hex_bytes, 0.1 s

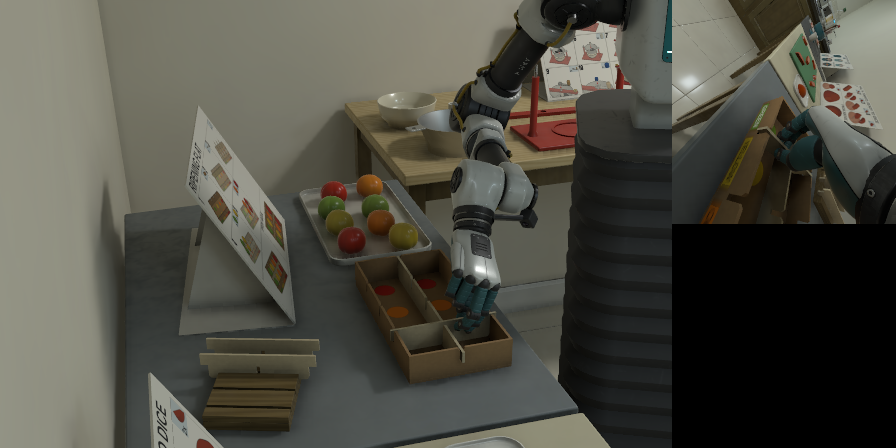R 165 709 1160, -36 92 -16, 22 -8 -97, 0, tips 15 39 125, 24 53 125, 6 54 125, -10 43 56, -22 42 51. Base. Camera 749, -2 42 91, 100 5 0

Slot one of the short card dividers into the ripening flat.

8007F780B800800800FFF800800800800800800800800800800800800800800800800800800
